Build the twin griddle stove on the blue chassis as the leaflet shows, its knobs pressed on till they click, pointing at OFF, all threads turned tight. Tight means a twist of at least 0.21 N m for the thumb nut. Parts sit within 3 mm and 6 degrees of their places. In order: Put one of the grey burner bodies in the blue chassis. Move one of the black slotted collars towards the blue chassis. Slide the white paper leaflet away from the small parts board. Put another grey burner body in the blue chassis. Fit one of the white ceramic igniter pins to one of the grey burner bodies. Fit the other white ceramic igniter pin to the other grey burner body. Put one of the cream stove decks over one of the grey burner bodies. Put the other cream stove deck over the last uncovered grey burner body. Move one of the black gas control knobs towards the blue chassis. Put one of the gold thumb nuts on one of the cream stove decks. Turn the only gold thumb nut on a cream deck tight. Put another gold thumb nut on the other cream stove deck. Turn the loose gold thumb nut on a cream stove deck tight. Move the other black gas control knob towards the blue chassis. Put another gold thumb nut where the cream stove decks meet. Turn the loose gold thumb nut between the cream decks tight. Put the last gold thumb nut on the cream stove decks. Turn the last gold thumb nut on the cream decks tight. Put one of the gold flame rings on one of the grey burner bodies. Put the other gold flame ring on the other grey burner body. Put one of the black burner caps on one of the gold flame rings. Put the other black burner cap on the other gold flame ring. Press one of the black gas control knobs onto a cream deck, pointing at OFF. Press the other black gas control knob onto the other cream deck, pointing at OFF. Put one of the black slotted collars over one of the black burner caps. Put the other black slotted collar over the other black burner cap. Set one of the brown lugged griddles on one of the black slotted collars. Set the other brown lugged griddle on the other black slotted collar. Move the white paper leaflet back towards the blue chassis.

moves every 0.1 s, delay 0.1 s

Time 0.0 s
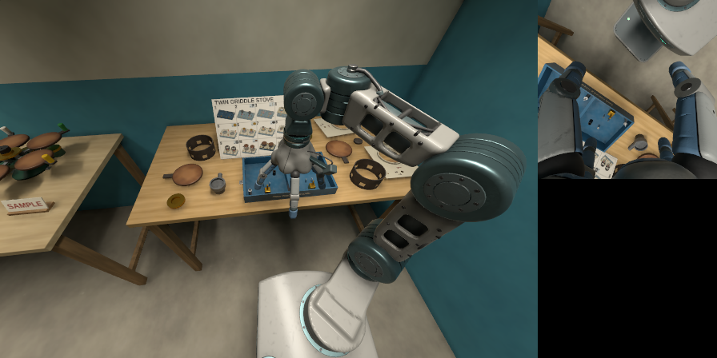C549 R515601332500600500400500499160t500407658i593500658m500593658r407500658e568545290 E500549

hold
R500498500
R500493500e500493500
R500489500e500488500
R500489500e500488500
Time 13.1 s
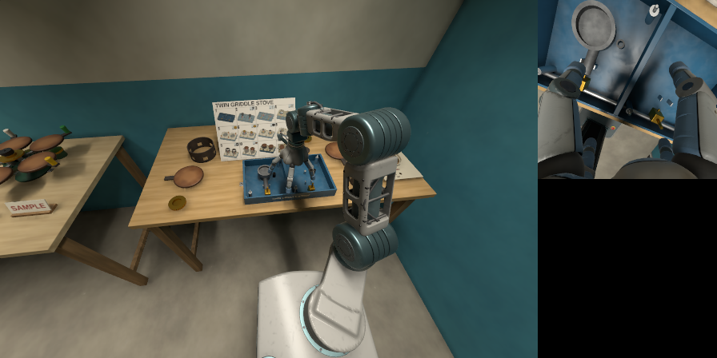C549 R530645380499600501598501479160t500407657i593500657m500594657r406500657e555549316 E500549

R557499463499505500500e534492462
R557499463499506499500e532494462
R557499463499506499500
R557500464499506500500
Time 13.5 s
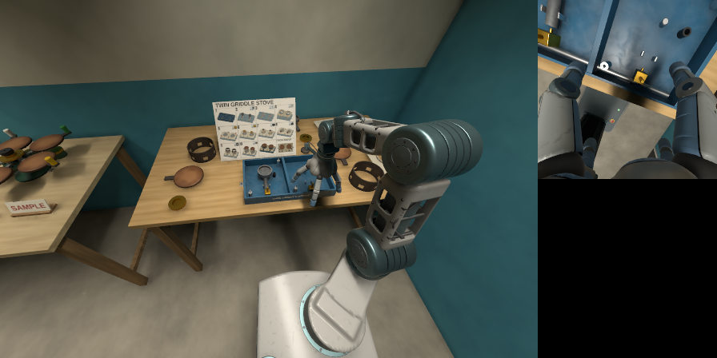C549 R551645366499600501596501472160t500407658i593500657m500594657r406500657e566546303 E500549

R557500464499505500500
R557499464499504500500
R557499463499504499500
R555499464499503499500
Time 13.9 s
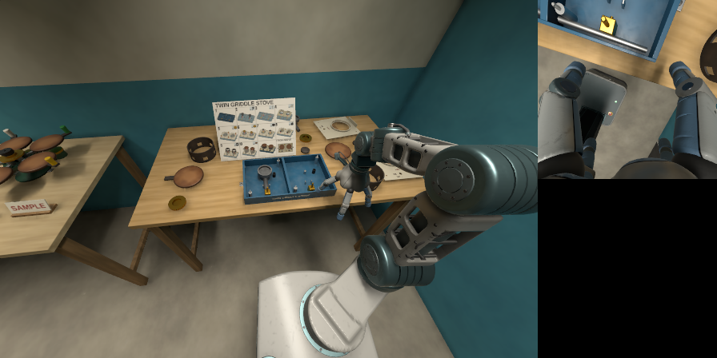C549 R578645349499600501594501465160t500407658i593500657m500594657r406500657e576545284 E500549

R554499466499503500500
R547499470
R539500475500502499500
R525500484
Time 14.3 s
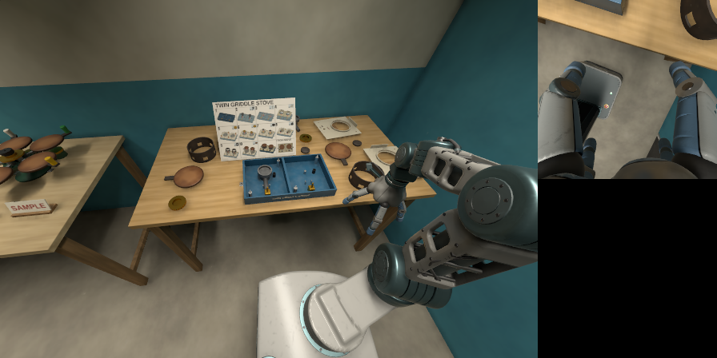C549 R597644337499600500592501462160t500407658i593500657m500594657r406500657e579545276 E500549

R511500493
hold
hold
hold
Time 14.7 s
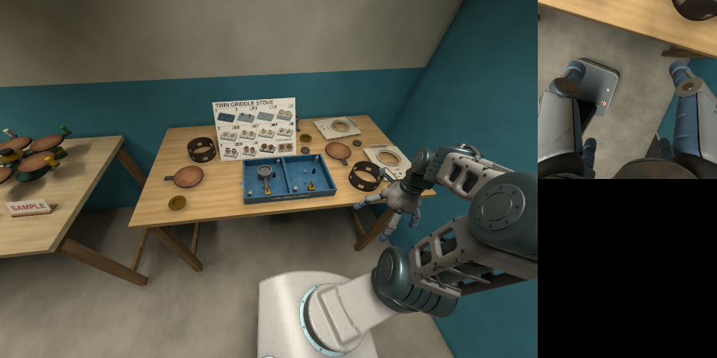C549 R604644333500600501592500461160t500407658i593500657m500594657r406500657e580545274 E500549

B500500501
B500500510
B500500527
R499500501 B500500545
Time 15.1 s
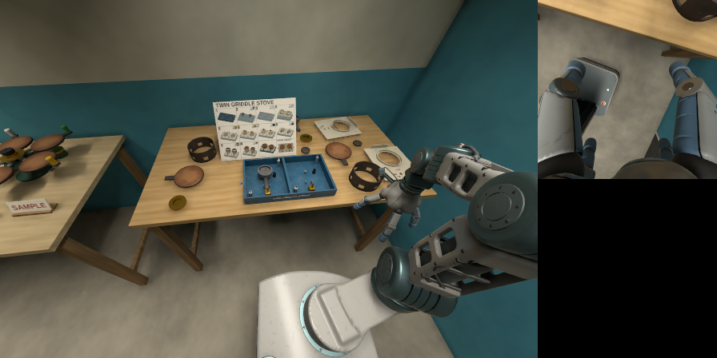C549 R604644333500600500592500461160t500407658i593500657m500594657r406500657e579545274 E500549

B500500558
B500500565
B500500566
B500500563
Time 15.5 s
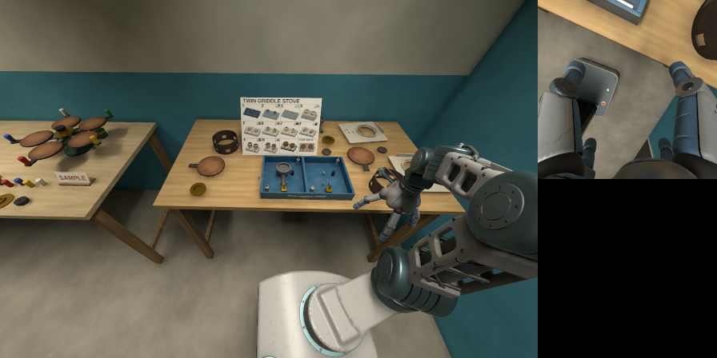C549 R604644333500600500592500461160t500407658i593500657m500594657r406500657e579545275 E500549

B500500555
B500500542
B500500525
B501500509
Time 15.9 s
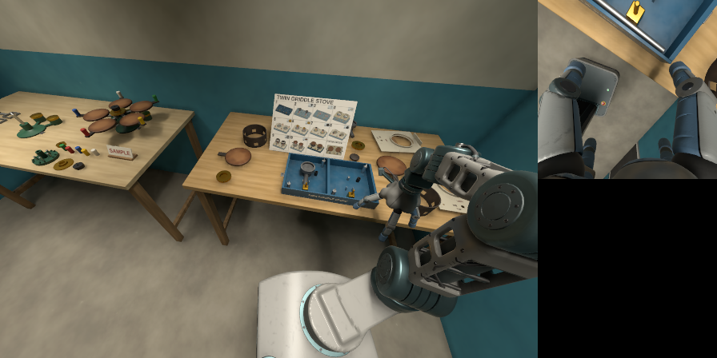C549 R604644333500600500592500461160t500407658i593500657m500594657r406500657e580545274 E500549

R501499499 B504500506
B510500513
R500500501 B517500524
B524501534
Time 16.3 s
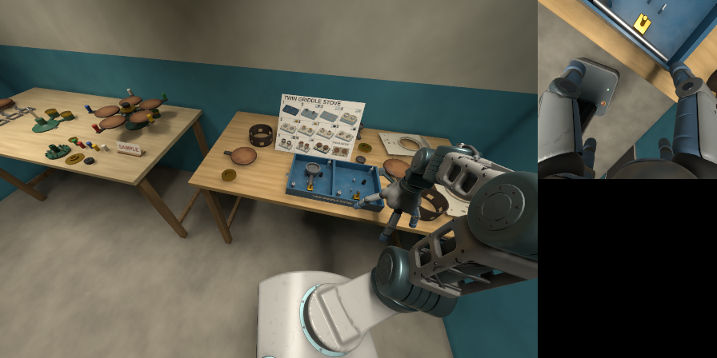C549 R604644333500600501592500461160t500407658i593500657m500594657r406500657e580545276 E500549

B530501544
R499500501 B536502551
B541502557
B545503562
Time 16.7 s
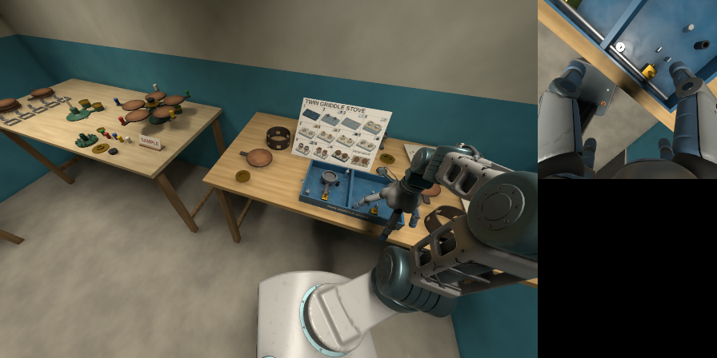C549 R604644333500600501592500461160t500407658i593500657m500594657r406500657e580545274 E500549

R499500501 B548503568
B552504572
B555504575
B556504578
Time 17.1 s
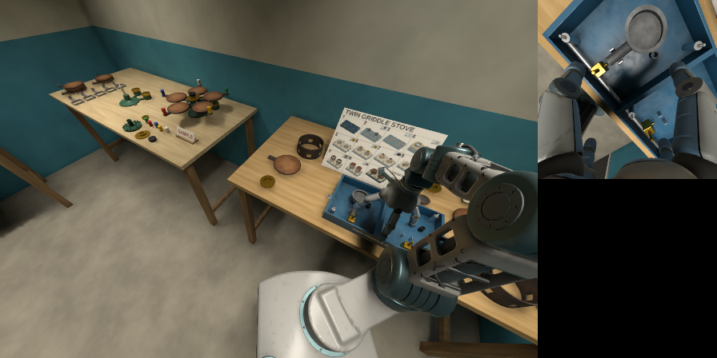C549 R604644333500600500592500461160t500407658i593500657m500594657r406500657e579545278 E500549

B557504579
B557505580
B557505579
B555504576
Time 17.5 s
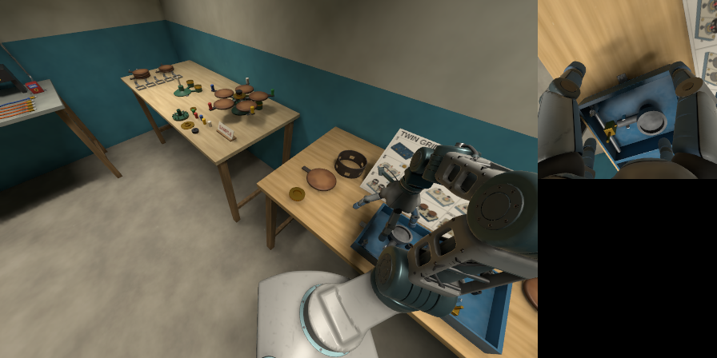C549 R604644333500600500592500461160t500407658i593500657m500594657r406500657e580545274 E500549

B553504572
B550504570
B547504565
B543503557
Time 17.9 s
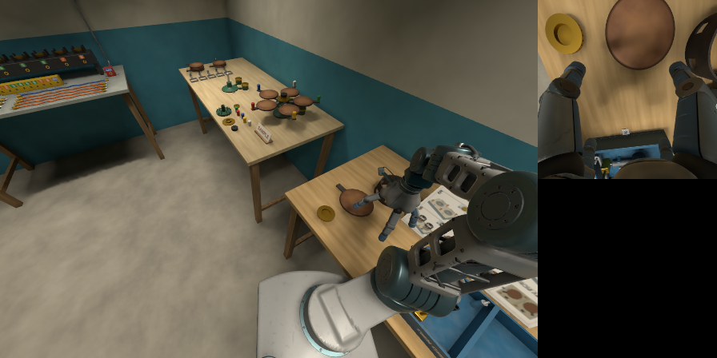C549 R604644333500600500592500461160t500407658i593500657m500594657r406500657e579545277 E500549

R500500499 B538502550
B532502544
B526502537
B520501528
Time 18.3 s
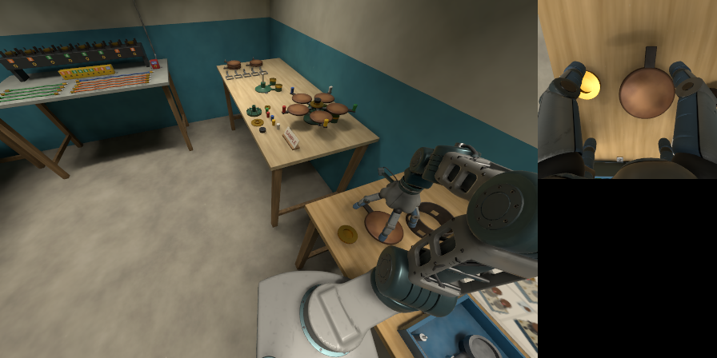C549 R604644333500600500592500461160t500407658i593500657m500594657r406500657e580545274 E500549

B514501517
R501500498 B507501510
hold
hold
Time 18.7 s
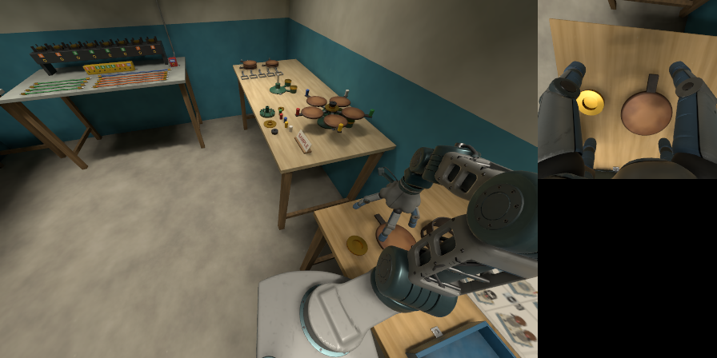C549 R604644333500600500592500461160t500407658i593500657m500594657r406500657e580545274 E500549

hold
R500500501
hold
hold
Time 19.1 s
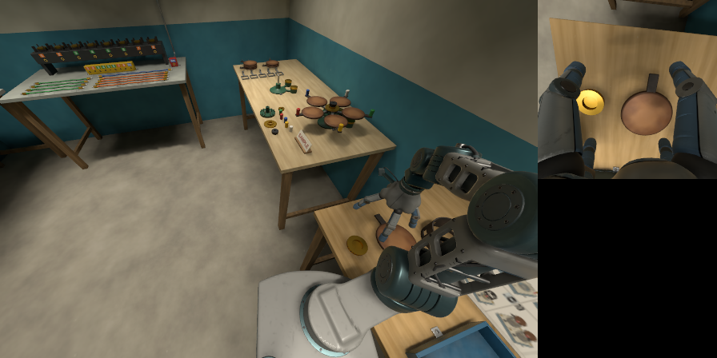C549 R604644333500600500592500461160t500407658i593500657m500594657r406500657e580545274 E500549

hold
hold
hold
B500500500 E498500
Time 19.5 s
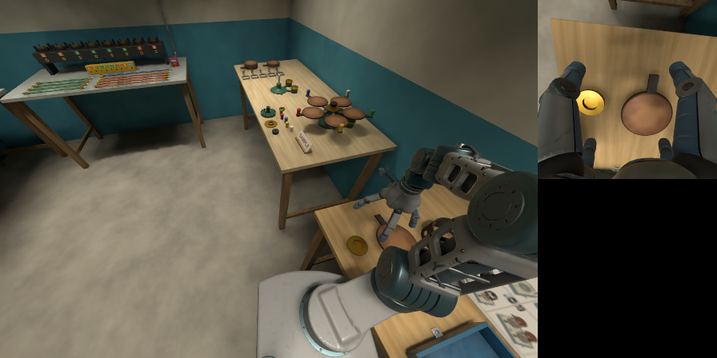C549 R604644333500600500592500461160t500407658i593500657m500594657r406500657e580545274 E500549

E486500
E462500
E431499
E400499
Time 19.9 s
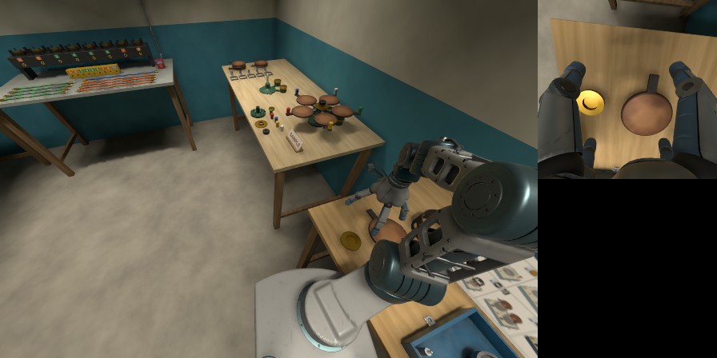C549 R594644342500600500595500469160t500407658i593500657m500594657r406500657e576545281 E494549

E374499
E355499
E345499
E345499
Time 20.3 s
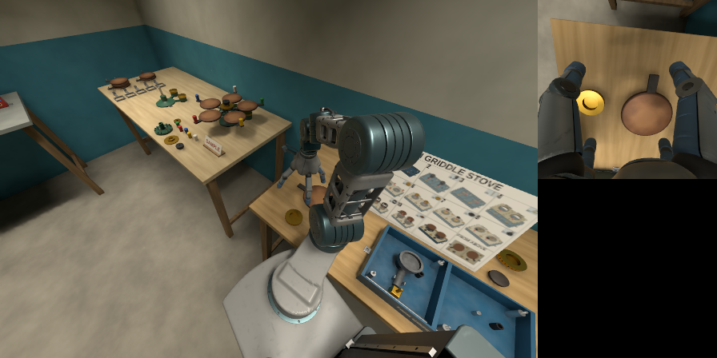C549 R521644374500600500597500523160t500407658i593500657m500594657r406500657e537545312 E463549

E355499
E373499
E399499
E432500
